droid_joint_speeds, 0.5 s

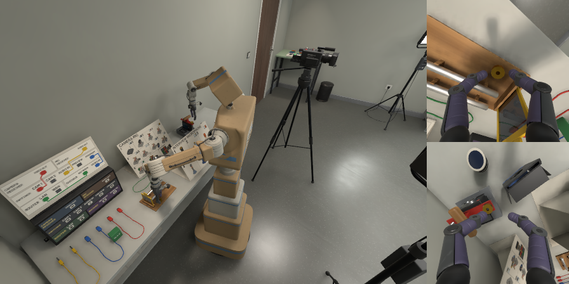R joints 109 43 -127 82 -68 17 -3, 435 -403 1057, 0 0 -100, -66 75 0, 38, tips 0 -28 146, 0 27 146. L joints 82 42 -123 84 -52 -3 65, 378 370 887, -1 1 -100, -37 93 1, 39, tips 0 28 146, 0 -27 147. Torso joints 652. Base. Camera -214 1035 2033, 24 -74 -63, -95 -30 0

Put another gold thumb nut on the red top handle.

[0.00, 0.00, 0.00, 0.00, 0.00, 0.00, 0.00, 0.70, 0.000, 0.000, 0.000, 0.000, 0.000, 0.000, -0.05, -0.02, 0.00, -0.06, 0.04, 0.00, -0.01, 0.69, 0.000, 0.000, 0.000, 0.000, 0.000, 0.000, 0.000, 0.000, 0.000, 0.000]
